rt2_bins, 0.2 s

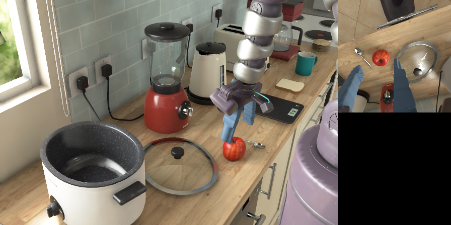R 387 -196 112, 17 -2 -98, 15 99 1, 102. Camera 19 685 761, 47 -72 -52, -83 -55 1

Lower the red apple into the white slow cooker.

0 126 127 128 128 128 128 31
